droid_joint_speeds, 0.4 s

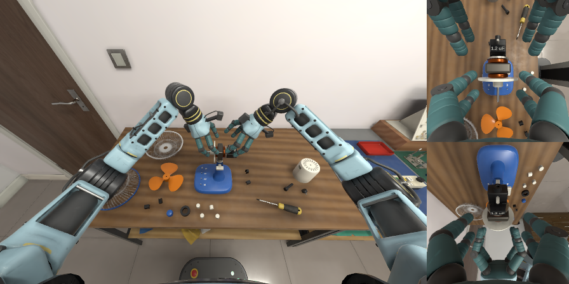R joints 56 36 -45 98 -92 86 50, 499 -69 289, 2 60 -80, -100 2 0, 82, tips 19 -48 131, 19 50 131, -19 51 131, -19 -50 131. L joints 57 16 -44 89 68 -100 54, 501 4 274, -1 -41 -91, -100 3 -1, 67, tips 19 42 131, 19 -42 131, -19 -42 131, -19 41 131. Torso joints 781. Base. Head 0 47. Camera 134 -1 681, 68 0 -73, 0 -100 0

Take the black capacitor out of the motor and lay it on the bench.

[-0.06, -0.06, -0.04, -0.02, -0.08, -0.06, -0.01, 0.57, 0.000, 0.037, 0.000, 0.000, -0.036, 0.000, 0.000, -0.033, 0.000, 0.000, 0.036, 0.000, -0.08, -0.04, -0.07, -0.04, -0.09, 0.11, -0.01, 0.39, 0.000, 0.000, 0.000, 0.000, 0.000, 0.000, 0.000, 0.000, 0.000, 0.000, 0.000, 0.000, 0.000, 0.000, 0.000, 0.000, 0.00, 0.00]
